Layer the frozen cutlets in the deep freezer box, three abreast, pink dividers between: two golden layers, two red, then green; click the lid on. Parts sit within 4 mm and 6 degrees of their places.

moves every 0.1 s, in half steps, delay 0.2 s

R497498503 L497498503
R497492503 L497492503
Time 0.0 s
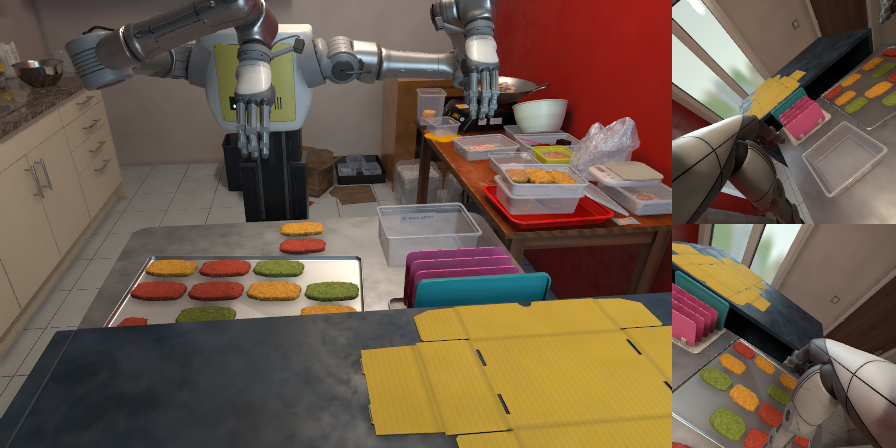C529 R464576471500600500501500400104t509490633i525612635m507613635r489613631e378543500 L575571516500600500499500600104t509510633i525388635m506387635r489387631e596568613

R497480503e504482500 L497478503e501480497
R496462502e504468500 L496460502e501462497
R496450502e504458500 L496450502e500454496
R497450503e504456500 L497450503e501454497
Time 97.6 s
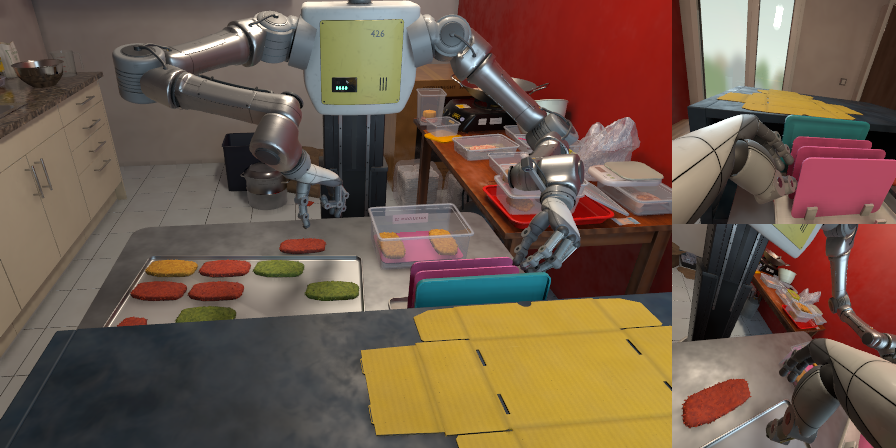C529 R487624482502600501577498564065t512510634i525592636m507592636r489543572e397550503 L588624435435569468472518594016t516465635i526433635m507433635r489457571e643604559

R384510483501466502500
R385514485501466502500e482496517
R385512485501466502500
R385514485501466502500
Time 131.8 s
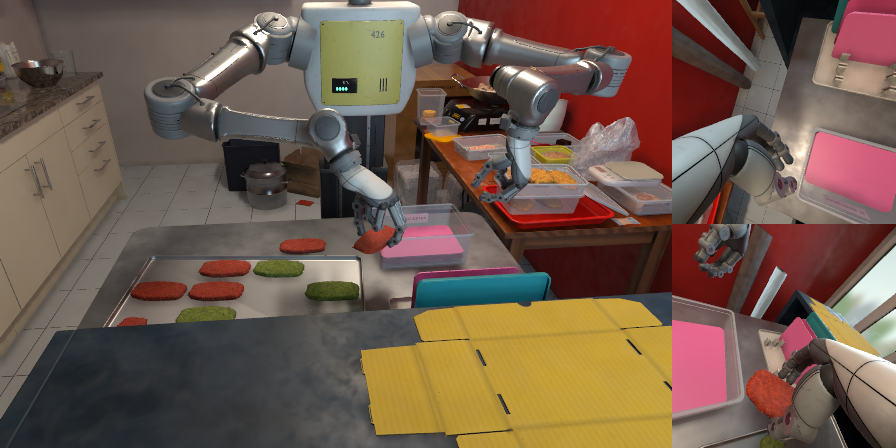C529 R522622460502600498583497445056t513514634i526586635m507586635r489545561e413566496 L581613493441569541439428534017t516466634i525433635m507433635r489457571e659559546

R558500564502462499500t500508500
R556502564500462500500t500509500
R558500564500462500500t500509499
R555500563500462500500e558478478
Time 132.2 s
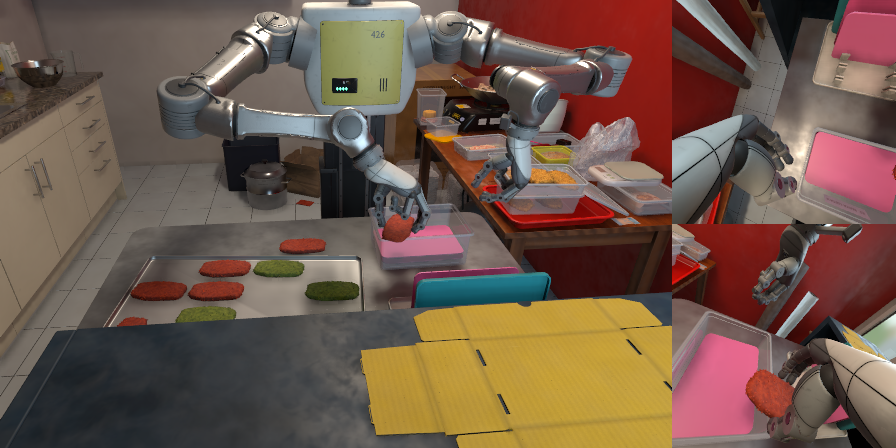C529 R534623473502600499595498470056t513514634i526586635m507586635r489545561e421565492 L581613493441569541439428534017t516466634i525433635m507433635r489457571e659559546

R550500556502466499500t500508499
R542498549502470499500t500508499
R534498540499476498500t500508499
R522498529499484498500t500509499
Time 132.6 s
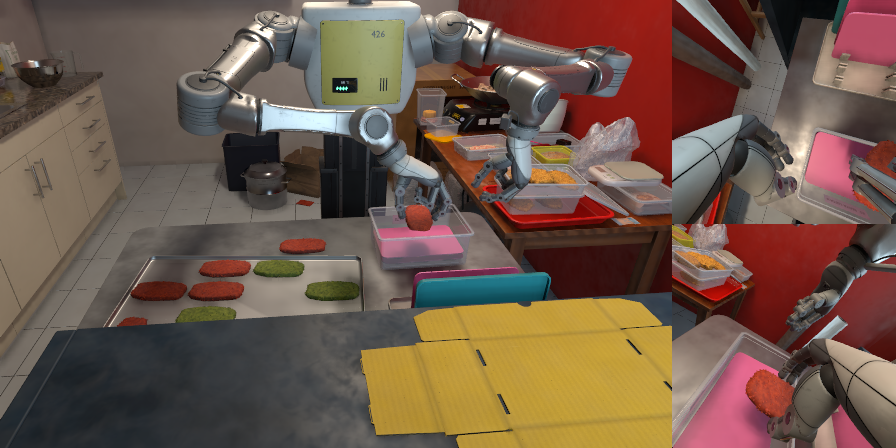C529 R545623484502600499600498494056t513514634i526586635m507586635r489545561e432561488 L581613493441569541439428534017t516466634i525433635m507433635r489457571e659559546

R513500518500490500500t500509499
R505498511t500508499
Rt500508500
R499498503t500508500
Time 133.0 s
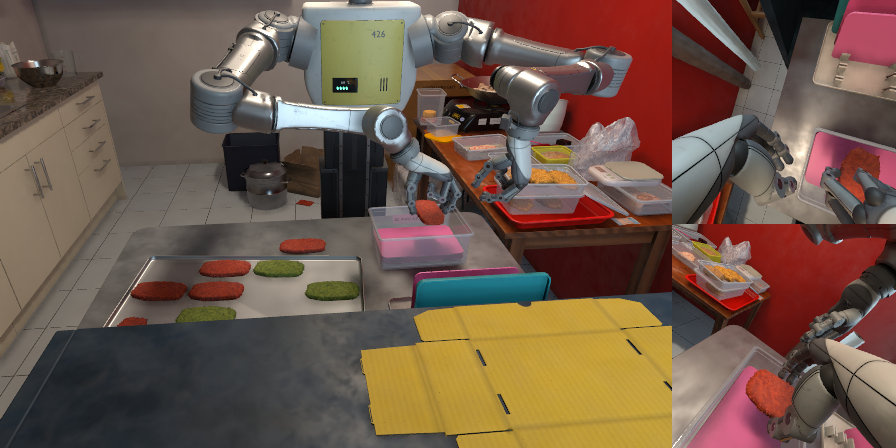C529 R552623491503600499600497509056t513514634i526586635m507586635r489545561e439560486 L581613493441569541439428534017t516466634i525433635m507433635r489457571e659559546

Rt500509500
Rt500509499
R497500503t500509499
R498516505502498499500t500508499
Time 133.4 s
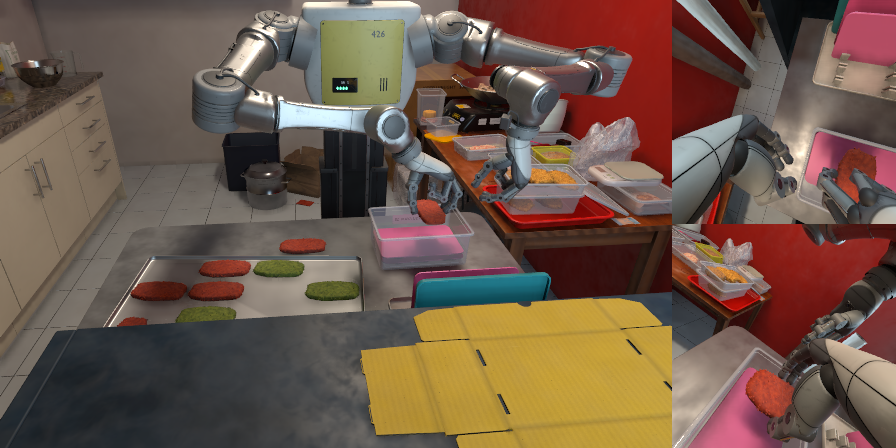C529 R553623492502600500599498510056t513514634i526586635m507586635r489545561e440560486 L581613493441569541439428534017t516466634i525433635m507433635r489457571e659559546

R496534506t500508499
R498552505t500508499
R498558505t500509499
R497552503t500509499
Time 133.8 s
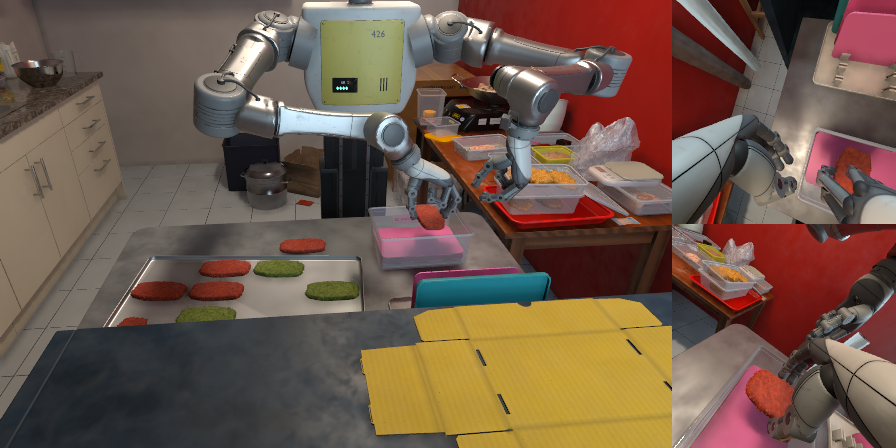C529 R553627492502600501599497511056t513514634i526586635m507586635r489545561e440562486 L581613493441569541439428534017t516466634i525433635m507433635r489457571e659559546

R496540502t500508499
R497530503t500508499
R497522503t500508500
R499510503t500509500
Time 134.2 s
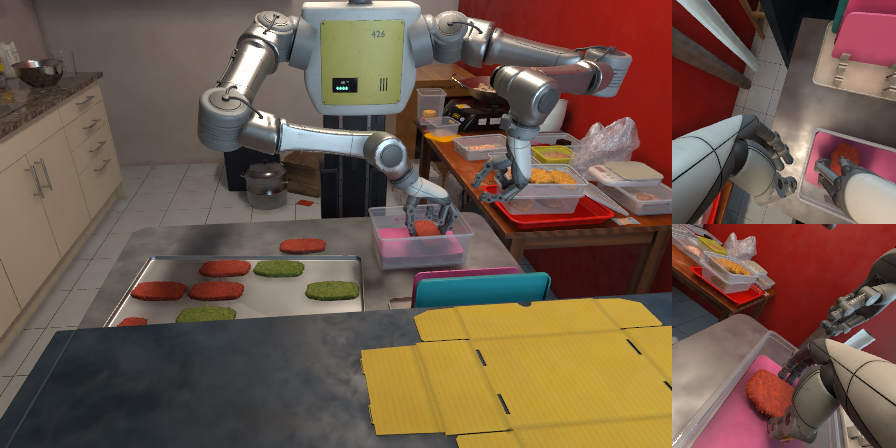C529 R553638492502600501599497511056t513514634i526586635m507586635r489545561e440570488 L581613493441569541439428534017t516466634i525433635m507433635r489457571e659559546

Rt500509500
Rt500508499
Rt500508499
Rt500506499i500497500m499497499
